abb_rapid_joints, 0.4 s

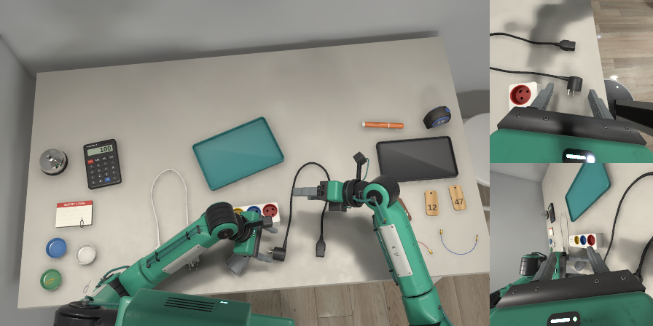R joints 19 37 -17 113 -89 78 26, 512 -155 185, 7 85 -52, 21 -52 -83, 62. L joints 18 11 -47 117 42 -91 149, 397 -75 70, -1 -55 -83, -100 4 -2, 70. Torso joints 688. Camera 3 -156 1613, 37 11 -92, 14 -99 -6
T_ROB_R: MoveAbsJ [18.8,37.3,-16.8,113.2,-88.8,77.5,25.6], vmax, fine, tool0;
T_ROB_R: g_MoveTo 62.0;
T_ROB_L: MoveAbsJ [18.2,10.9,-46.7,117.0,41.8,-91.0,148.8], vmax, fine, tool0;
T_ROB_L: g_MoveTo 70.2;
Set_torso [687.7];

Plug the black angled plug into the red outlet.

T_ROB_L: MoveAbsJ [18.9,10.7,-48.2,116.2,41.1,-93.9,149.7], vmax, fine, tool0;
